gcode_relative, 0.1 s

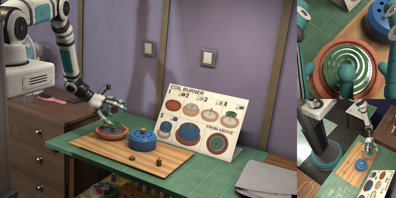R 704 -3 116, 44 -64 -63, -77 10 -64, 103, tips 0 -90 147, 86 -28 147, 40 54 147, 13 -17 93, -64 -21 147. Camera -657 -825 693, 87 41 -29, 44 -89 7

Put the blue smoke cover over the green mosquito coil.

G91 G1 X-5.4 Y-16.5 Z7.8 A-0.5 B-0.5 C2.0 S103.4
